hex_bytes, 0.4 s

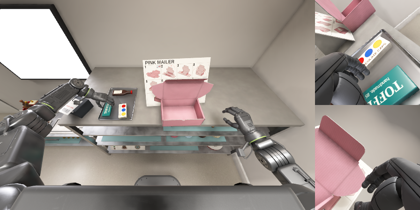R 320 420 267, -20 64 74, -17 -76 62, 24, tips 13 21 105, 17 58 105, 3 58 106, -11 58 103, -23 60 92. L -336 554 424, 6 100 0, -99 6 -8, 62, tips 13 -2 105, 18 -76 105, 3 -77 105, -11 -77 102, -22 -75 92. Base. Head 0 52. Camera 1453, 0 79 62, 100 0 0

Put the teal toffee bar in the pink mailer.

800800800800800800B3980080080080080080080080080080080080080080080080080A8CB8008008003BF800800800800800800800800800800800800800800800800800800800800
